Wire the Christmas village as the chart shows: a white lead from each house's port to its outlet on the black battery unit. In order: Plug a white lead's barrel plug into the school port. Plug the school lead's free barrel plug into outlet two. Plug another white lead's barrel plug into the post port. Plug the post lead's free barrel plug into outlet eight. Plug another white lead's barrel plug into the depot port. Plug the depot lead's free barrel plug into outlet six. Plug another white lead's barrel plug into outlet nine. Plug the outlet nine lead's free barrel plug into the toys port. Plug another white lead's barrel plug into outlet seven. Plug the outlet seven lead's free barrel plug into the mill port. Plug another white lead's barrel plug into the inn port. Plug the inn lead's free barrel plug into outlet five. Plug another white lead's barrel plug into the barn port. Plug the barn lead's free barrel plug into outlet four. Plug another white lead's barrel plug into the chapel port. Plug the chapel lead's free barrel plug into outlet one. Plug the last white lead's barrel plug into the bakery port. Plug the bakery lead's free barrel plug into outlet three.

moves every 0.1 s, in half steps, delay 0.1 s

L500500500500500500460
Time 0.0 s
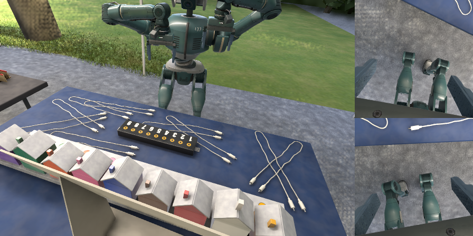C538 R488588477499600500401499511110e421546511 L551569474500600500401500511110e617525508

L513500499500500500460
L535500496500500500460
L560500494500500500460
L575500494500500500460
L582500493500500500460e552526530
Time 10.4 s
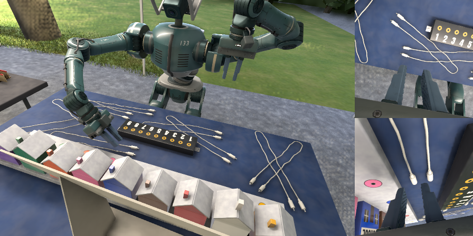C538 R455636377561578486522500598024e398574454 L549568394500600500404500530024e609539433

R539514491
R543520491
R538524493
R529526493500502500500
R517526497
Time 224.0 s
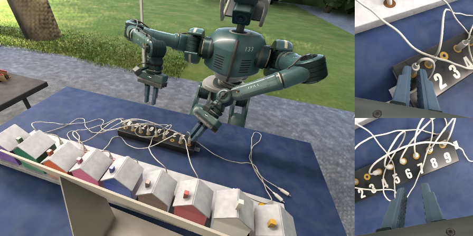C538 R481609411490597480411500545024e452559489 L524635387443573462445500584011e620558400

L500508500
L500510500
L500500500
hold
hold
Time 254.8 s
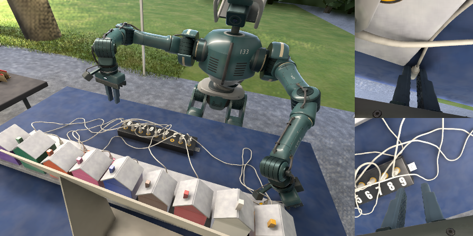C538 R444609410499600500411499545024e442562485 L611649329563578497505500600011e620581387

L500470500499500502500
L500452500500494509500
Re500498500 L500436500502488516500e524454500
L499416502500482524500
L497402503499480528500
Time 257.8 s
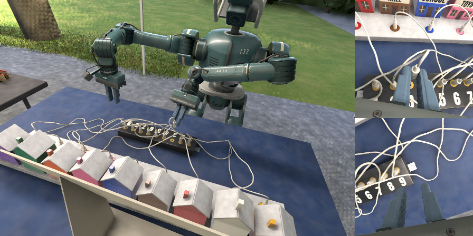C538 R444609410499600500411499545024e442562485 L505623391465567434412500547011e589563398

L499544502e482520507
L503522499e495506502
L500506500500500500500
hold
L500500500
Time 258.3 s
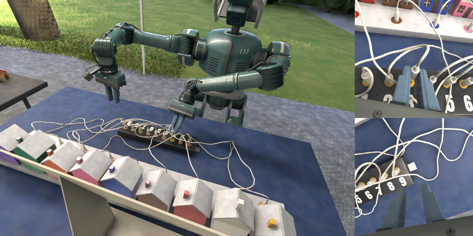C538 R444609410499600500411499545024e442562485 L505630391465563431411500545011e586566399

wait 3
L502502501
hold
L501500498
hold
hold
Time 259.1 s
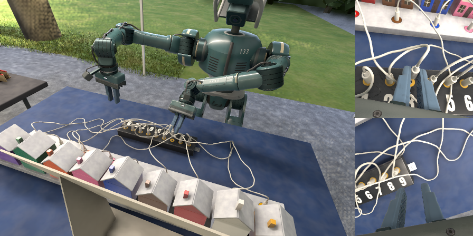C538 R444609410499600500411499545024e442562485 L505631391465563431411500545011e587566398

hold
L499508502
L498516504
L498520504
L499518502
L500518500
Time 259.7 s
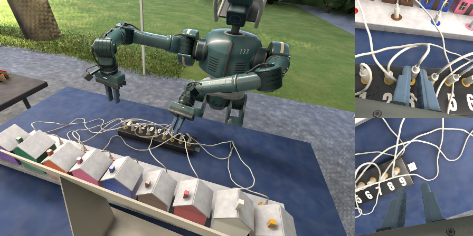C538 R444609410499600500411499545024e442562485 L505634391465563431411500545011e586569399

L500516500
L502514501
L502514501501500498500
L501518503503500497500
L501520503
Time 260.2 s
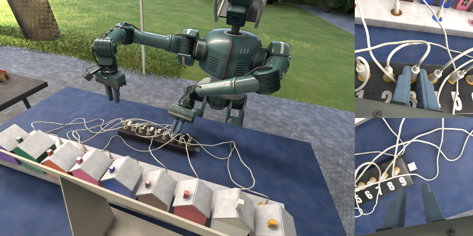C538 R444609410499600500411499545024e442562485 L505637391465563430411500545011e585571399

L501520503505500498500
L501522503
L501522503
L501516503
hold
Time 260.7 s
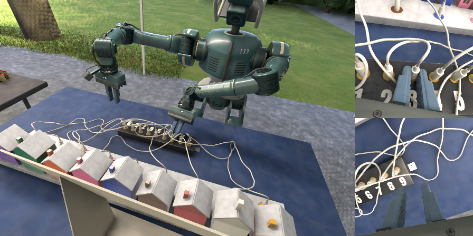C538 R444609410499600500411499545024e442562485 L505638391465563430410499544011e585572399

hold
L501512503
L502508501503502497500
L500504500501502498500e497490503
L500500500500500500500e497492503
hold
L500500500500500500500
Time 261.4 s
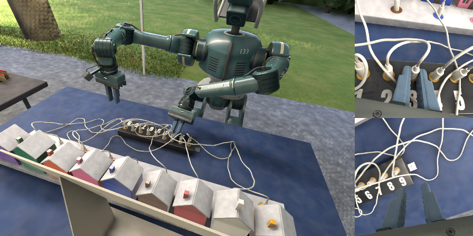C538 R444609410499600501411499545024e442562485 L505638391465563431411500545011e585571399

hold
hold
R500500500500500500536 L500500500500500500513
R497500501499500497500 L501496503
R484492512 L508482517
R464482526 L517464531
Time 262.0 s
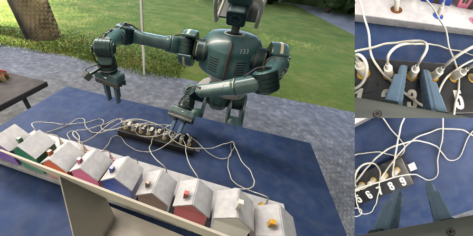C538 R442608411500600500411500545045e442562487 L506637393465563431411500545024e585570399

R446470537 L520440539
R437466544 L521422538e510450502
R437468542 L521412531e514442504
R447472536 L527412523500500500536
R459478528 L545422511
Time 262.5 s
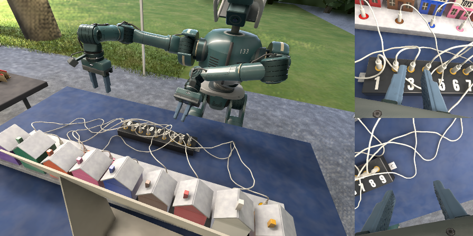C538 R427600422501600500411501545060e441563494 L512616402465563431411500545026e590557399

R471484520 L566432505
R487492510 L580446503e568460484
L586456499e575464485
L580468496e574474487
L571474497
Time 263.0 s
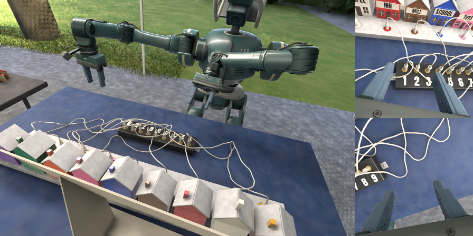C538 R423598424500600500411500545060e441563495 L532602402464563431411499546060e608547394

L555482498501498498500
L538488497
L519494497
hold
hold
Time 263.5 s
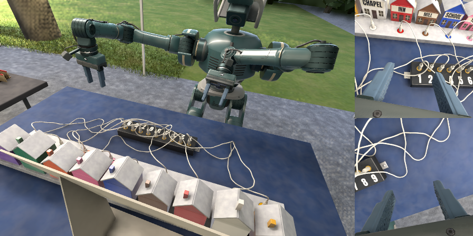C538 R423598424500600500411500545060e441563495 L541599402465563431411500545060e617546393

hold
hold
hold
L500500500
hold
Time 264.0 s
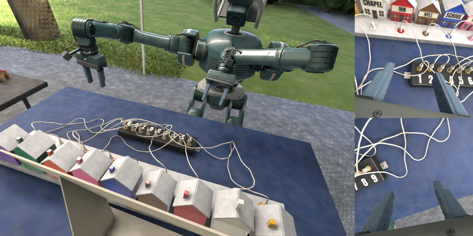C538 R423598424500600500411500545060e441563495 L541599402465563431411500545060e617546394

hold
hold
hold
hold
hold
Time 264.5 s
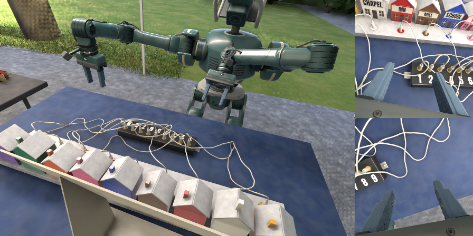C538 R423598424500600500411500545060e441563495 L541599402465563431411500545060e617546394

done
